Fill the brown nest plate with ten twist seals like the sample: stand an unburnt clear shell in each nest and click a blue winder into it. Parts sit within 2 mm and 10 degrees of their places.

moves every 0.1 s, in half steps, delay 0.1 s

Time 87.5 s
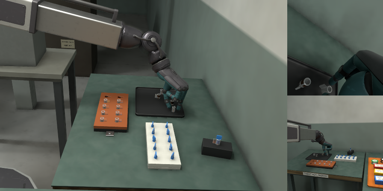C528 R535619456494598483593500464000t521531622i521564623m506529574r492526566l481529567e486563470

hold
Rt500505500i500495499
Ri500494499
Rt500505500
hold
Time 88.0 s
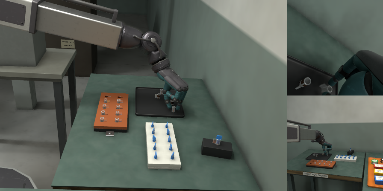C528 R535619456494598483593500464000t521534623i521561622m506529574r492526566l481529567e486564470

Rt500503499i500496499
Rt500504499i500494499
Rt500505498
Rt501506498
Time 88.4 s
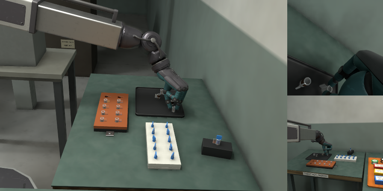C528 R535619456494598483593500464000t521535623i521559622m506529574r492526566l481529567e486564470

Rt502507498i499495499
Rt502508497
hold
hold
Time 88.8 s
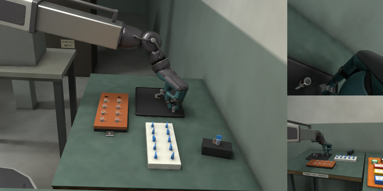C528 R535619456494598483593500464000t522536623i521558622m506529574r492526566l481529567e486564470

R502490500
R502480500
R500470500
R498464500502502500500
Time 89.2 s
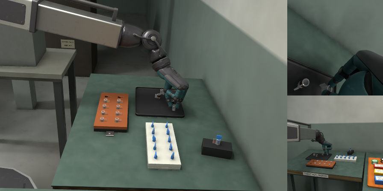C528 R535617456494598483593500464000t523536622i521558622m506529574r492526566l481529567e486562470

R487464502502508500500
R473468505502516498500
R445476512505530497500
R418488514509544496500
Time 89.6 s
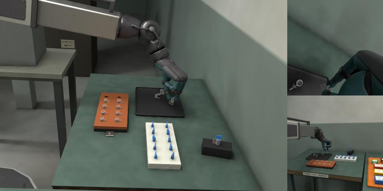C528 R532610457493599485591500458000t523536622i521558622m506529574r492526566l481529567e484555471

R398494519510552492500
R388496523510558492500
R384498522510560492500
R385502524508560491500
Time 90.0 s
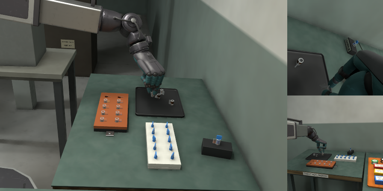C528 R512607461496600494570499429000t523536622i521558622m506529574r492526566l481529567e467553478

R385506524506560491500
R387508525504560491500
R398516523504556491500
R413522520502548492500
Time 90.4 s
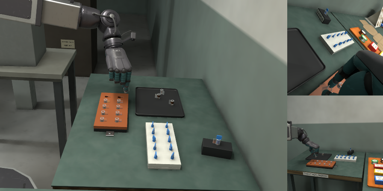C528 R488608467504600499534498406000t523536622i521558622m506529574r492526566l481529567e449554486

R438522514501534496500
R462518509500522498500
R483512503
hold
